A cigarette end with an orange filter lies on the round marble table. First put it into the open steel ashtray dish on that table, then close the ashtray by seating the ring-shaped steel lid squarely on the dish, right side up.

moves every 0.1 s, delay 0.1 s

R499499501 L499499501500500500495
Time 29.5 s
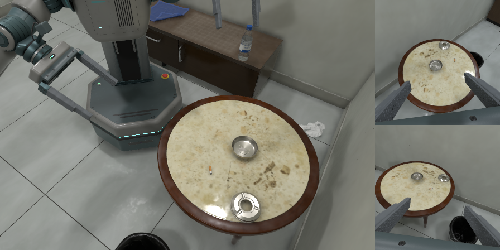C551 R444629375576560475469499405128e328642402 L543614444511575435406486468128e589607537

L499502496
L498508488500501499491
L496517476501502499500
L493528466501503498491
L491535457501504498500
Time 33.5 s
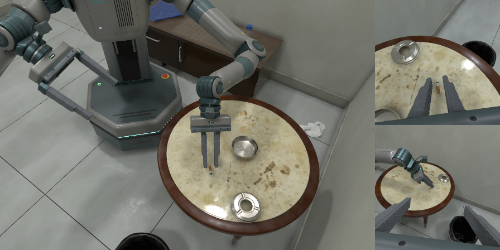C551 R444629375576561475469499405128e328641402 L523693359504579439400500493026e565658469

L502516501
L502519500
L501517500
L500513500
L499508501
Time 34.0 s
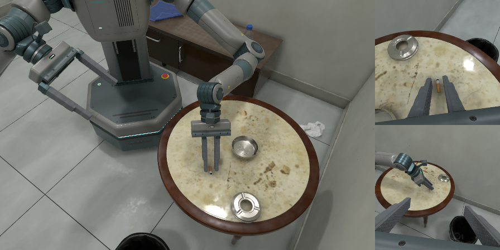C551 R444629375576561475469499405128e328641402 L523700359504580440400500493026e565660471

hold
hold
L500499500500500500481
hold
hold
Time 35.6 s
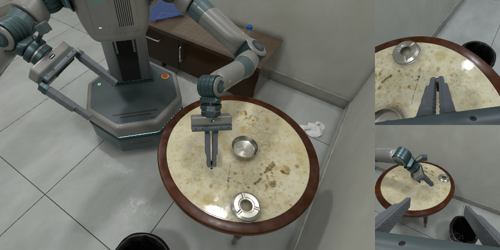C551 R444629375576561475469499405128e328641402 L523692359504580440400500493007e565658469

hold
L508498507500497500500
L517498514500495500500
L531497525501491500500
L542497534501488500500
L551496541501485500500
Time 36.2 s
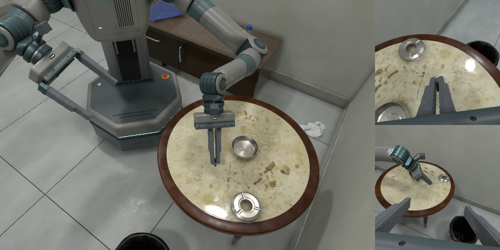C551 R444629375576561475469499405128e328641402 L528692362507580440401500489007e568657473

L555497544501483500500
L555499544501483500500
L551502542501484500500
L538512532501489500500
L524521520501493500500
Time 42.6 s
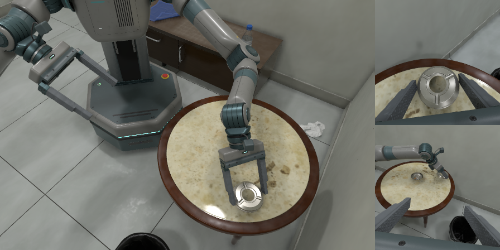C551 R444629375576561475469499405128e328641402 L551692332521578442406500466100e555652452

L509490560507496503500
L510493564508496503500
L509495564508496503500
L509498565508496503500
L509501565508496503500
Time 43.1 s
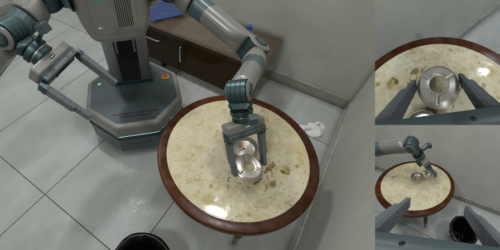C551 R444629375576560475469499405128e328641402 L555689356521584450408500461100e567652467

L509503561508496503500
L508504554507496503500
L505507540506497503500
L503510525505498502500
L500511513
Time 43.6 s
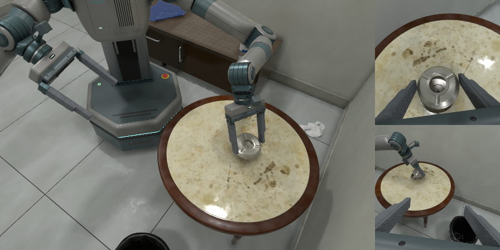C551 R444629375576561475469499405128e328642402 L557691378520589459410500456100e576650482

L499509506
L498506504501500500500
L498502504
L497500505
L497500506499500499500
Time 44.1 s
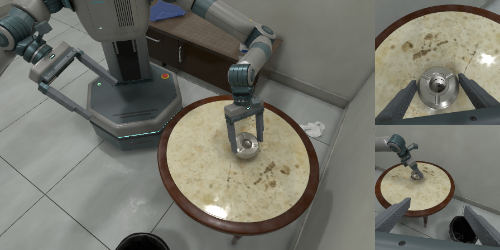C551 R444629375576561475469499405128e328641402 L557694381519590461410500456100e576651484

L498501505496500498500
L498502505493500497500
L499502504490500496500
L498502503489500495500
L498503503489500495500
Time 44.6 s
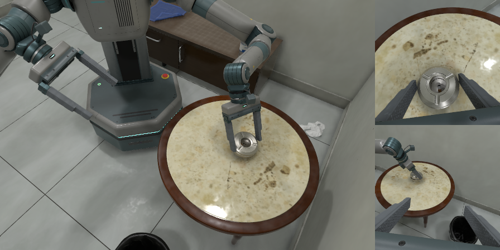C551 R444629375576561475469499405128e328641402 L556695383522586454410500456100e577652488

L498504503490500495500
L499503502491500496500
L498503502493500497500
hold
L499500501498500499500
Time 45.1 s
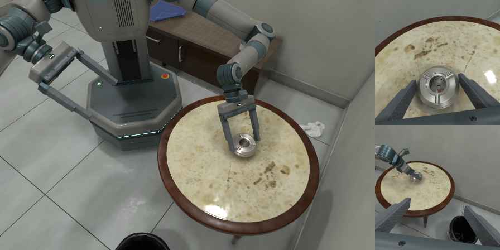C551 R444629375576561475469499405128e328641402 L556697383527578444410500456100e579654494

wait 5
L500499501
hold
hold
L500500501500500499520
hold
L500499500
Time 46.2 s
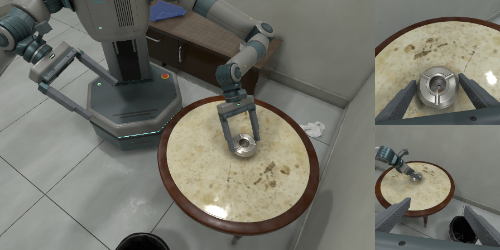C551 R444629375576561475469499405128e328641402 L556697383528577443410500456101e579654495

hold
L500493500500500500503
L499485501
L498472504499500500503
L495459509
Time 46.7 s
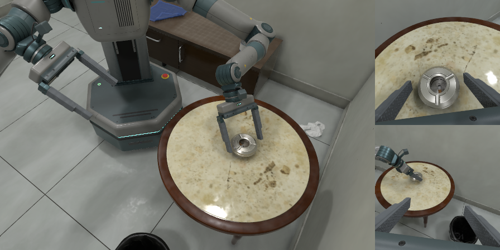C551 R444629375576561475469499405128e328641402 L556696383528577443410501456123e579654495

L491452519498500499500
L486450529497500499500
L484451535496500498500
L483455537496500498500
L485461533
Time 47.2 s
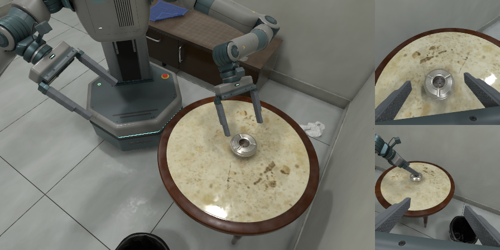C551 R444629375576561475469499405128e328642402 L552679391529575441410500456126e582647498

L487470526498500499500
L492481517
L495490509
hold
hold
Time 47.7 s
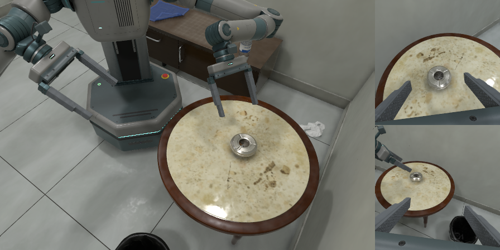C551 R444629375576561475469499405128e328642402 L548668401530573438410500456126e584641500

hold
hold
hold
hold
hold
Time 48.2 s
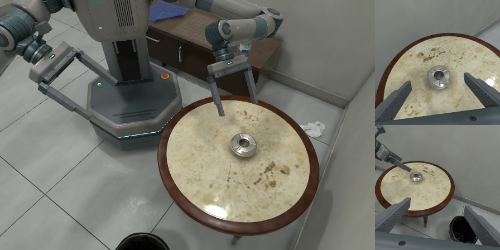C551 R444629375576561475469499405128e328642402 L548667401530573439410500456126e585641500

hold
hold
hold
hold
hold
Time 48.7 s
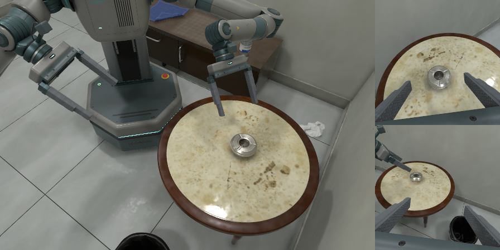C551 R444629375576561475469499405128e328642402 L548667401530573439410500456126e585641500

done
